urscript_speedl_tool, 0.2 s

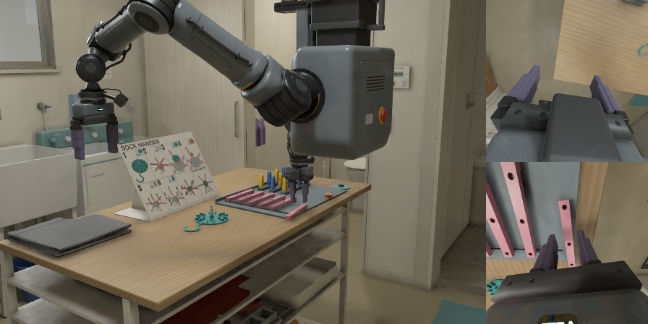R 201 485 1724, 0 100 -1, 91 0 -42, 36. L -376 211 1214, 0 100 0, 56 0 83, 94. Base. Camera 542, 0 20 98, 100 1 0

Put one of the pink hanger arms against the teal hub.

speedl(in_tool([0.013, 0.011, 0.076, -0.01, -0.01, 0.19]), a=5) # right
rq_move(157) # right
speedl(in_tool([0.000, 0.000, 0.000, 0.00, 0.00, 0.00]), a=5) # left
rq_move(0) # left
set_base([0.000, 0.000, 0.00])
